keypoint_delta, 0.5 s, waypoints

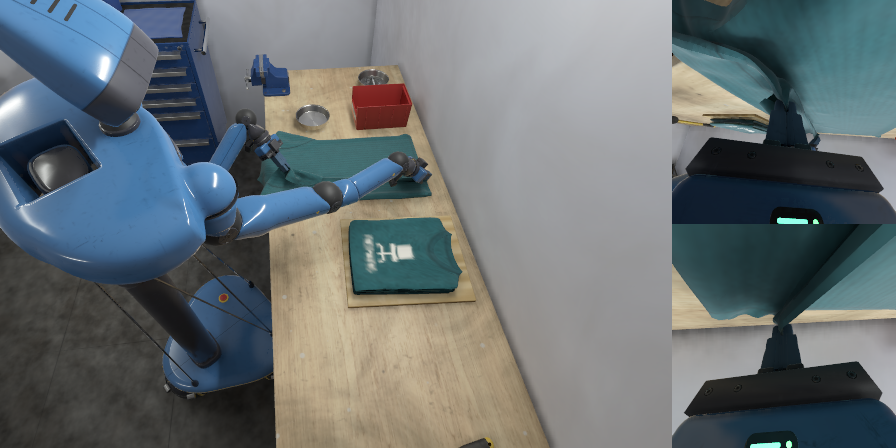R 383 1068 1009, 65 66 38, -50 0 86, 2. L -165 1048 1016, 59 74 -32, 48 0 88, 4. Base. Camera 1991, 2 81 58, 100 -3 0

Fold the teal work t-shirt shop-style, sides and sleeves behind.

R500500500502501496498500504 L500502500501500506497500498 B500500500
